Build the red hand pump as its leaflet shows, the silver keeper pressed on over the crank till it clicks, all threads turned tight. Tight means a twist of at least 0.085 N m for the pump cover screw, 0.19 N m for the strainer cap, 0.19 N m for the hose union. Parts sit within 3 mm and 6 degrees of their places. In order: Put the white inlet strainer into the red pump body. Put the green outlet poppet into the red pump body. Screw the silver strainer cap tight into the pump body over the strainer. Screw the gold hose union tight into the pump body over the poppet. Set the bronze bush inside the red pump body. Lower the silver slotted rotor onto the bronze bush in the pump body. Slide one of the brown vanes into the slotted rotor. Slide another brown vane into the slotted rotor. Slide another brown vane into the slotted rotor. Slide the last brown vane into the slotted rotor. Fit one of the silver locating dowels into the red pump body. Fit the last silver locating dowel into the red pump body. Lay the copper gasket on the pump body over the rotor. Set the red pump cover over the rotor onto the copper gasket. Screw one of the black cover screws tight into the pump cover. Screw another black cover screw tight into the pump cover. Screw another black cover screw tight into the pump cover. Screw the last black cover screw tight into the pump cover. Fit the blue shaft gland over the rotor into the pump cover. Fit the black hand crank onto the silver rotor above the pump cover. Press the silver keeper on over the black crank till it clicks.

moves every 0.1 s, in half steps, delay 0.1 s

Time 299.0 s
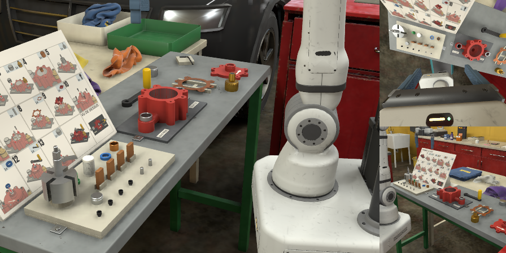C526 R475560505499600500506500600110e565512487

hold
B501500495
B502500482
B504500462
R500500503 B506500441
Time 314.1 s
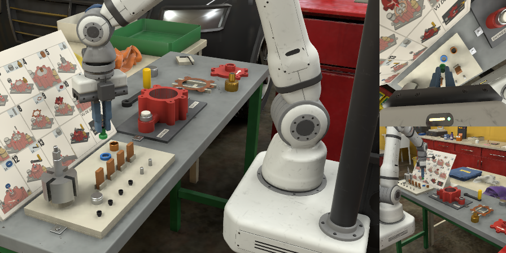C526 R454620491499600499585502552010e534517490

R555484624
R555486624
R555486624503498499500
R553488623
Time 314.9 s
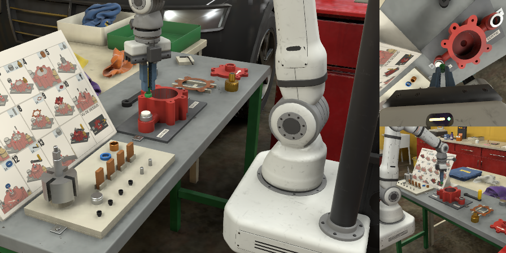C526 R476615540498600499585502553010e548514500

R554502625
R555508624
R553514620
R548524605
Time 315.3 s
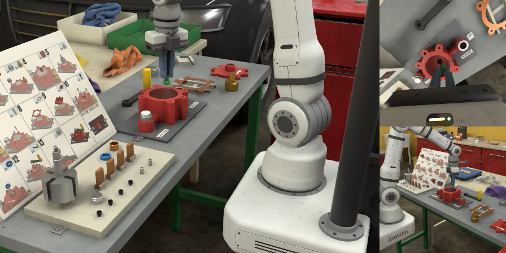C526 R487616565499600499584502554010e547515507

R538534587
R525542558
R513540532
R504528512
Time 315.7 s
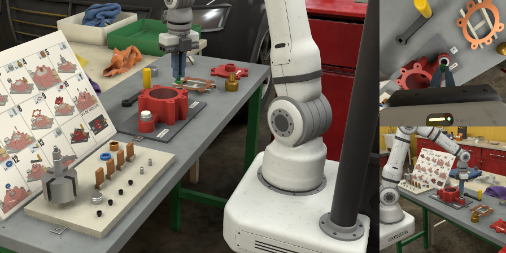C526 R494623580499600500584501554010e544518517

hold
hold
hold
R498502499
R497506501
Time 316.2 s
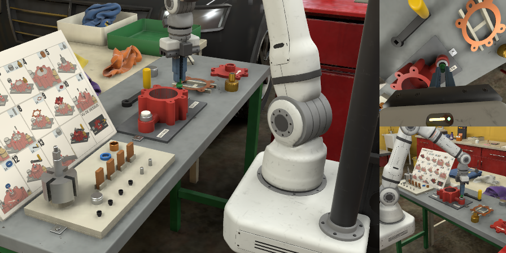C526 R494625581499600500584501554010e543519519

R497510501
R499512502
R500512500
R501512498
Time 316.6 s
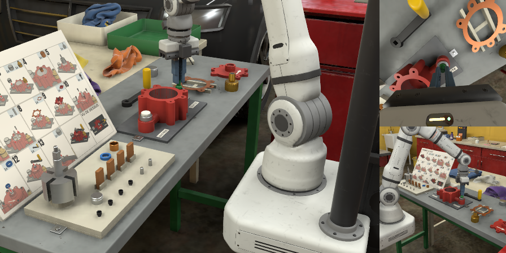C526 R494627581499600500584501554010e542519520

R500512500
R500512500
R500512500
R501512498
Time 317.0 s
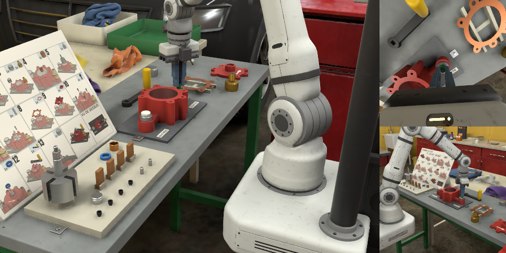C526 R494629581499600500584501554010e541520521

R500510500
hold
R500502500
hold
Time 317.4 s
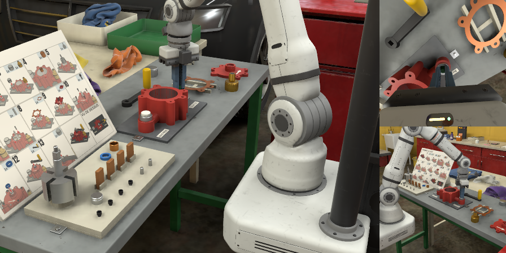C526 R494631581499600500584501554010e540520521

hold
R500502500500498500510
R500502500500498500507
R500502500500500500500
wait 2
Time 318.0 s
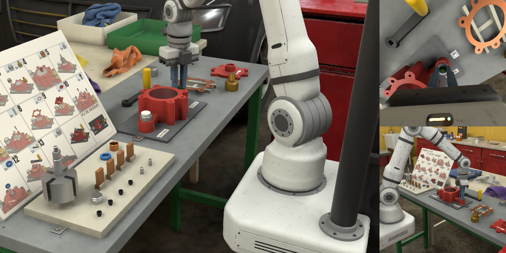C526 R494631581499600500584501554017e540520521

hold
R501474503500500500539
R497452508
R490440527500498500500
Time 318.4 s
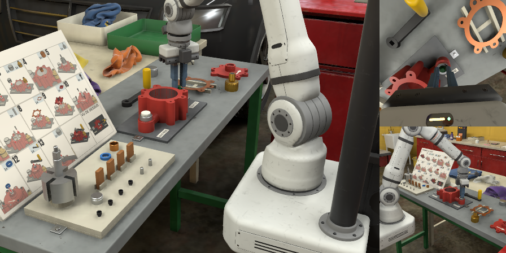C526 R493628582499600500584501554021e541520521

R480450551500496500500
R467470583500494500500
R459490604500494500500
R454508615500494500500
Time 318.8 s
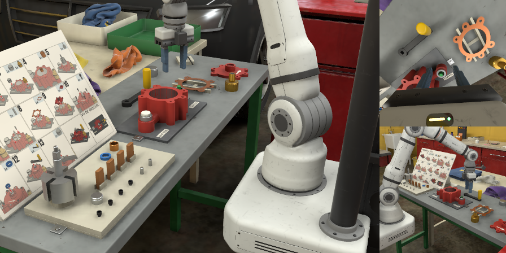C526 R489620593499600500582501557056e540521524

R453520617500494500500
R454526615502494501500
R454530615502494501500
R455532614502494501500
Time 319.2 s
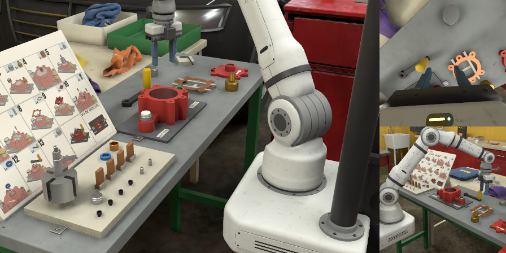C526 R480623617499600500580501560056e530533542

R456534609503494499500
R461532596503494499500
R466530580
R479528557502498501500
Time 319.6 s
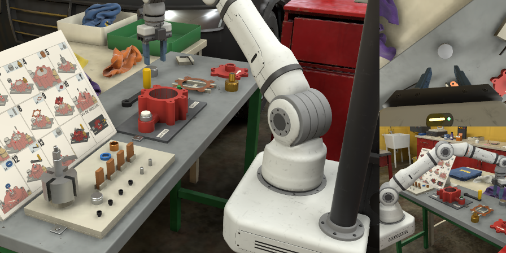C526 R471629638500600500577500563056e521552559

R487528536
R492516516
R497506505
R499500502500498500500
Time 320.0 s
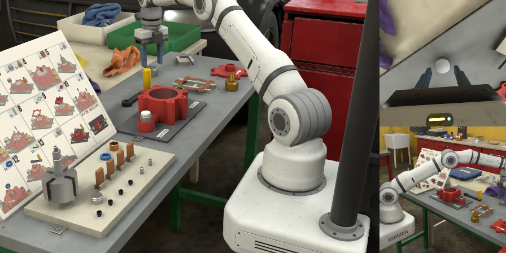C526 R469634644499600501577500564056e517564566

R500498500
hold
hold
hold
R499516502
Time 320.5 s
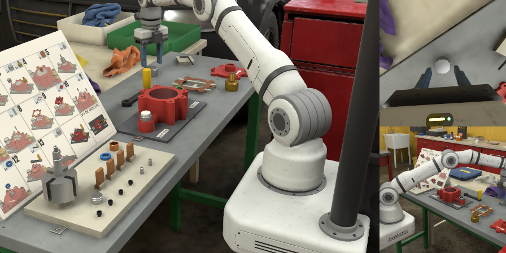C526 R469634644499600500577500564056e517565566

R496530502
R496536502
R497530501
R500518500
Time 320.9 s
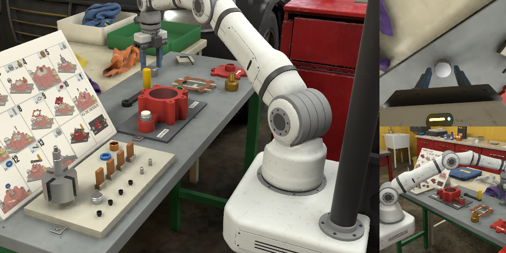C526 R468638645499600500577500564056e517567567

hold
hold
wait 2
R501500498500500500460
R501500498500500500460
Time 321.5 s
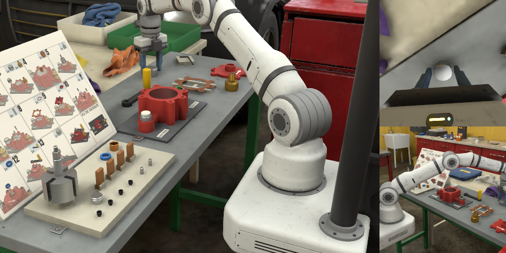C526 R468641645499600500577500564056e516567567

R500498500500500500460
R500498500500500500460
R500500500500500500460
R500500500500500500490
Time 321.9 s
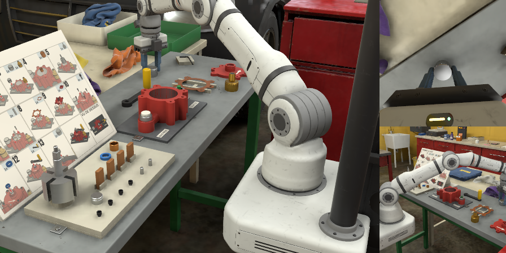C526 R468641645499600500577500564044e516567567

R500500500500500500490
R500500500500500500490
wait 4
R501476498500490500500
R501452494500476500500
R500426481502456501500
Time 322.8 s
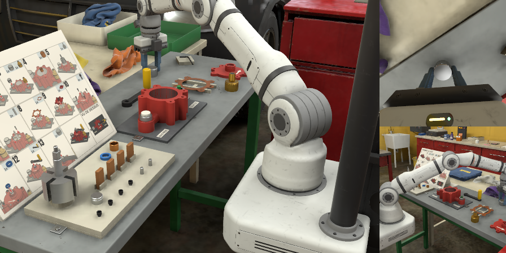C526 R468640645500600500575500566043e517567567

R501420465500438500500
R502422444500428500500
R504436429500426500500
R505452416500426500500
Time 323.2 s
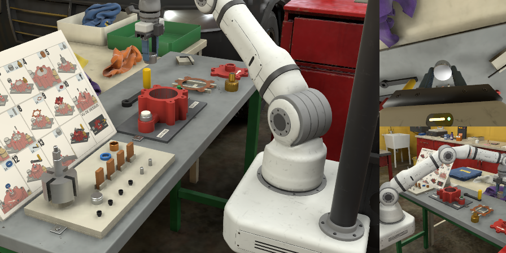C526 R468625638499600501544500590043e519556561

R505464409498426499500
R504474406498426499500
R505480404500426500500
R504486403500426500500
